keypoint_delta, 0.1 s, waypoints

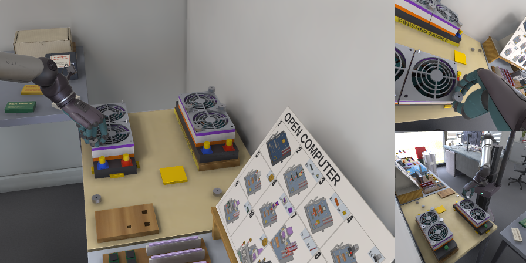R -280 749 1105, -1 100 1, 97 1 -23, 17, tips 15 31 124, 23 64 125, 6 63 124, -10 42 56, -22 41 51. Base. Camera 848, 1 54 84, 100 -2 0

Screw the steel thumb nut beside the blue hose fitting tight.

R500499500523501507481500490t501509498i499496499m500498499r500500500l501499501 B499500500
